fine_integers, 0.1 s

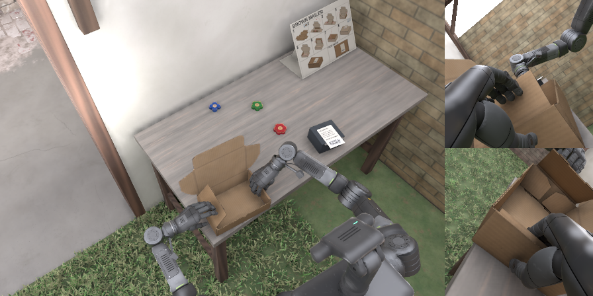R 548 -75 810, -1 16 -99, -11 98 16, 2, tips 16 42 122, 20 59 125, 3 58 124, -12 58 121, -27 59 109. L 524 181 874, 0 -79 -62, 0 62 -79, 58, tips 15 -10 124, 21 -83 125, 4 -83 125, -13 -85 121, -28 -87 110. Base. Camera -30 385 2153, 52 -26 -81, -48 -87 -3
54841,-7535,80955,1700,-31250,-2553,220,1566,4169,12204,2021,5940,12534,333,5838,12417,-1206,5799,12131,-2735,5921,10853,52397,18144,87418,-82,-28249,13695,5830,1502,-963,12413,2100,-8286,12499,384,-8300,12461,-1252,-8501,12148,-2800,-8693,10961,0,0,0

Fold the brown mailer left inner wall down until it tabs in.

54711,-7493,80175,1696,-31202,-2437,16,1781,7581,10103,1903,3369,11333,456,4557,11751,-1179,5531,12042,-2743,5968,10843,52413,17321,87248,-37,-28340,13549,6050,1514,-931,12414,2100,-8586,12599,345,-8416,12514,-1255,-8482,12147,-2794,-8678,10965,13,-6,-2
